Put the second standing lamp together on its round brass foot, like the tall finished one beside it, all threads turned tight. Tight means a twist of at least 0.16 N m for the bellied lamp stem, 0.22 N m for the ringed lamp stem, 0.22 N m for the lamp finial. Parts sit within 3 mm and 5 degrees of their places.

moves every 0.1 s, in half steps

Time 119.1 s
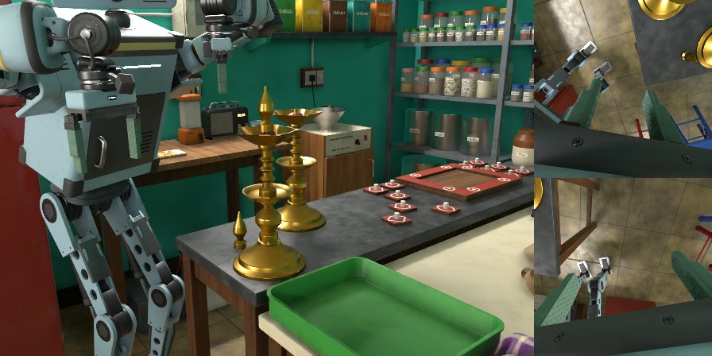C515 R430548457500600500447500415110e353496463 L472526563500600500513500401050e498477635

L507554451501520494500
L511576430500530493500
L512584417499538491500
L511586413499544488500e484542423
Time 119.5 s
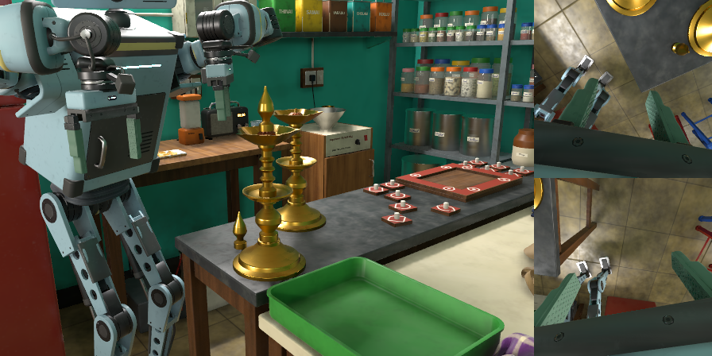C515 R430548457500600500447500415110e353496463 L474543547506600500488501401058e497485622

L511586413498548487500e479542426
L511586413495550486500e479550434
L511588413493550487500e477554438
L514590416492548489500e476556443
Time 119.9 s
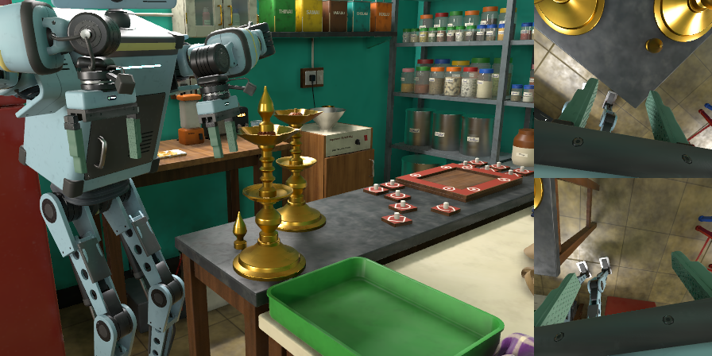C515 R430548457500600500447500415110e353496463 L476562528514599493453501412058e492495606

L512590420492544489500e475558451
L511586433491538491500e478554462
L511578447493530493500
L512564465494522495500
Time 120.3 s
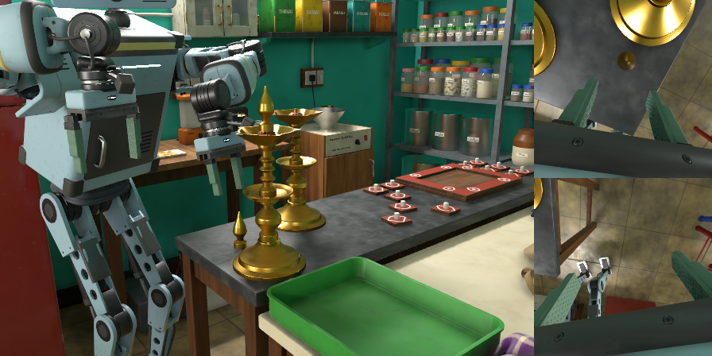C515 R430548457500600500447500415110e353496463 L479580515517597485432500427058e486507597

L509548479496514498500
L505526489497508500500
L502508496499502498500
hold
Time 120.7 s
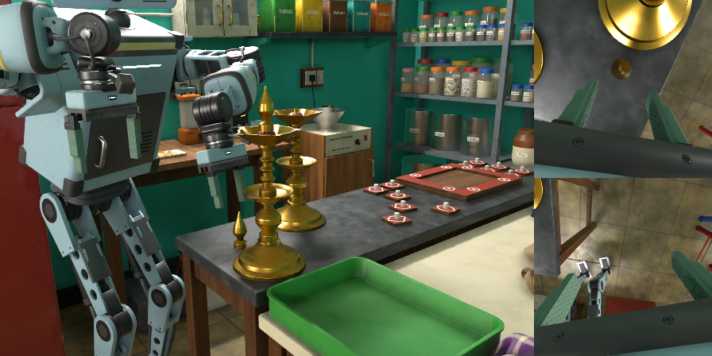C515 R430548457500600500447500415110e353496463 L480585513517597482429500430058e485512595

hold
L501500502
hold
L503512498
L510532493
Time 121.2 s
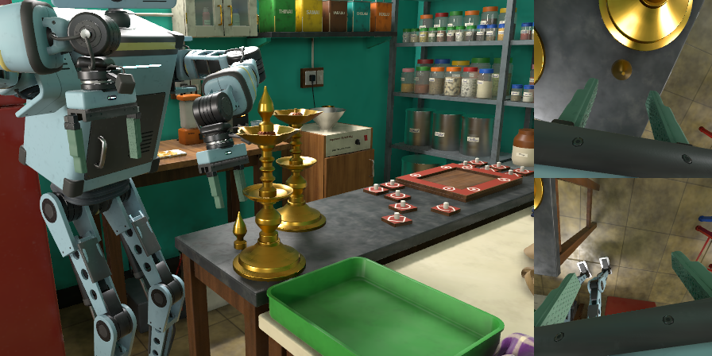C515 R430548457500600500447500415110e353496463 L480585513518597482429500430058e485512595

L515550489
L516560488
L516562488
L513558488
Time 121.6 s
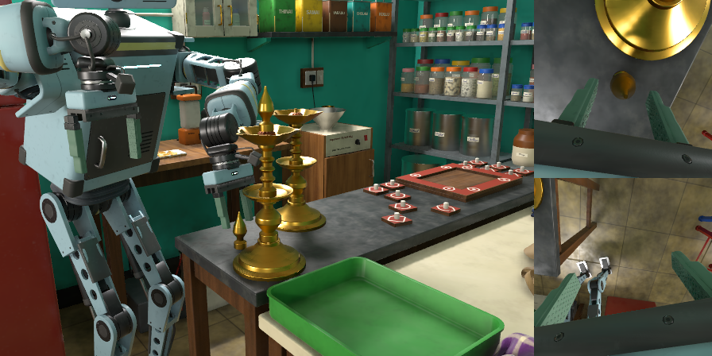C515 R430548457500600500447500415110e353496463 L484598510517597483429500430058e482521593

L507550490
L505540494
L504524495
hold
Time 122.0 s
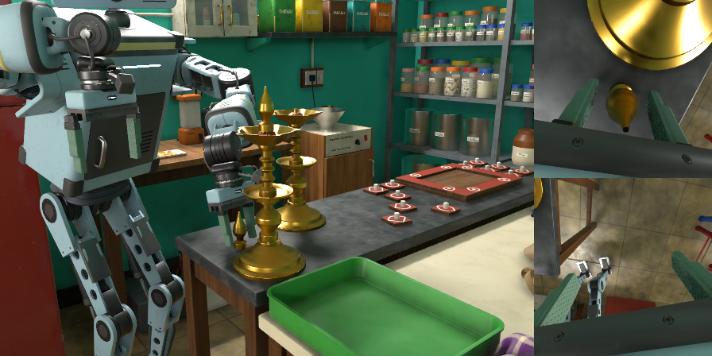C515 R430548457500600500447500415110e353496463 L485607509518597483429500430058e478527590

hold
hold
hold
L500500500500500500460
L500500500500500500460
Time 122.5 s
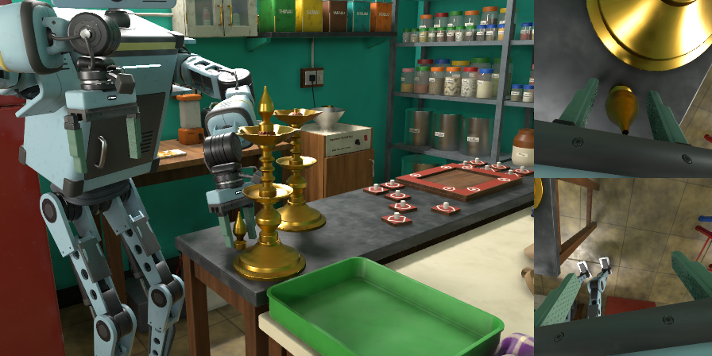C515 R430548457500600500447500415110e353496463 L485607509518597483429500430057e478527590

L500500500500500500460
L500500500500500500460
L500500500498500501490
L500500500500500500490
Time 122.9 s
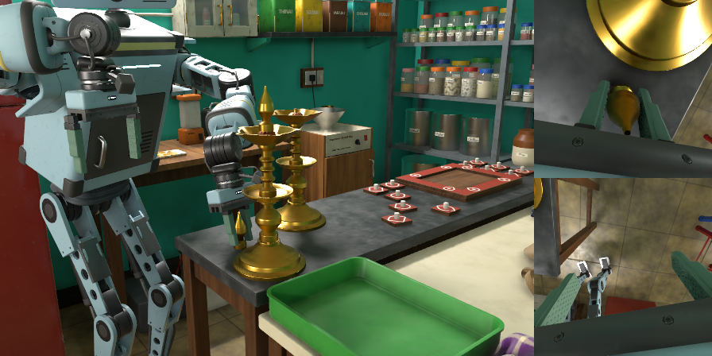C515 R430548457500600500447500415110e353496463 L485607509517597482429500430032e478527591

L500494500500500500490
L501466502
L502430503500498500500
L500404510500496500500
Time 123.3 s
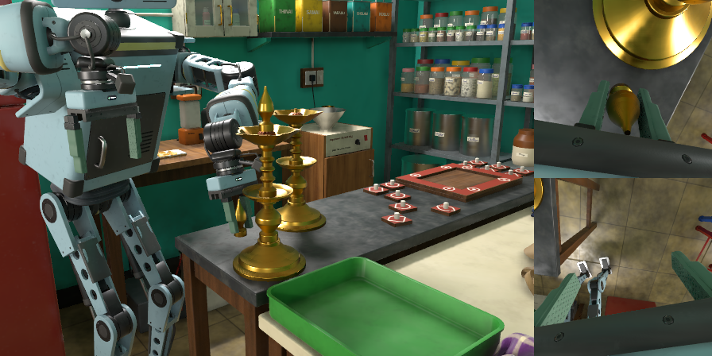C515 R430548457500600500447500415110e353496463 L485596509518597482429500429032e481522592

L499392516501494502500
L502388520501492502500
L504388526500492500500
L508390531502492499500
